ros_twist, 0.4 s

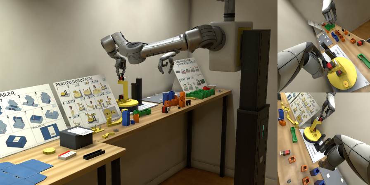R 529 -87 252, 0 0 -100, 82 57 0, 28, tips 15 29 134, 26 73 135, 7 73 135, -11 44 71. L 712 184 257, -2 1 -100, -2 100 1, 17, tips 15 -28 134, 17 -73 135, 7 -48 68, -11 -47 60. Base. Camera -759 2057 604, 57 -80 -20, -82 -58 0

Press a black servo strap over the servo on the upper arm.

right_twist: {linear: {x: 0.000, y: 0.000, z: 0.000}, angular: {x: 0.00, y: 0.00, z: 0.00}}
right_gripper: {position: 0.028}
right_thumb: {thumb_x: 0.000, thumb_y: 0.000, thumb_z: 0.000}
right_index: {index_x: 0.000, index_y: 0.000, index_z: 0.000}
right_middle: {middle_x: 0.000, middle_y: 0.000, middle_z: 0.000}
right_ring: {ring_x: 0.000, ring_y: 0.000, ring_z: 0.000}
left_twist: {linear: {x: 0.000, y: 0.001, z: -0.023}, angular: {x: 0.00, y: 0.00, z: 0.00}}
left_gripper: {position: 0.001}
left_thumb: {thumb_x: 0.003, thumb_y: 0.000, thumb_z: 0.000}
left_index: {index_x: 0.000, index_y: 0.000, index_z: 0.000}
left_middle: {middle_x: 0.000, middle_y: 0.000, middle_z: 0.000}
left_ring: {ring_x: 0.000, ring_y: 0.000, ring_z: 0.000}
cmd_vel: {linear: {x: 0.000, y: 0.000}, angular: {z: 0.000}}
